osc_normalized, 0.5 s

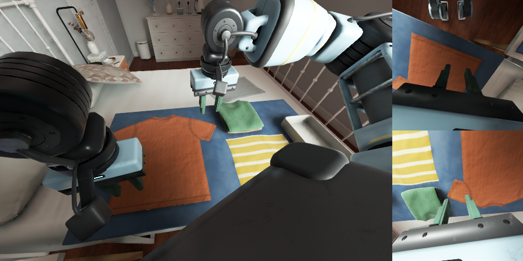R 459 -247 970, 8 -3 -100, 28 96 -1, 36. L 355 32 952, 0 1 -100, 27 96 1, 34. Base. Head -31 49. Camera 204 -41 1233, 56 -34 -75, -52 -85 0

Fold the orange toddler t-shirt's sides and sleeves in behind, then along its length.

[0.139, -0.225, -0.293, -0.004, -0.047, -0.105, 0.34, -0.168, -0.441, -0.275, -0.005, 0.001, -0.099, 0.38, 0.000, 0.000, 0.000, 0.000, 0.000]
